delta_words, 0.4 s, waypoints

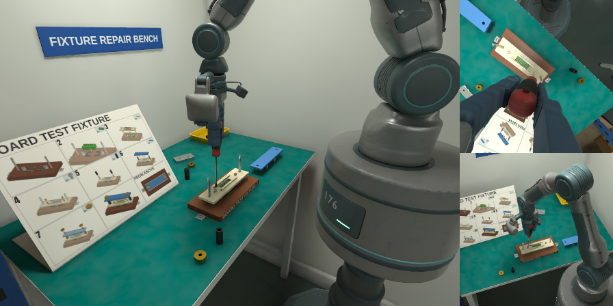R -42 269 639, 0 100 0, -18 -1 -98, 30. Base. Camera 483, 0 43 90, 100 0 0

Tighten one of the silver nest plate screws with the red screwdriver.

R right 3 up 1 away 4 ccw 51 close 9 B500500500
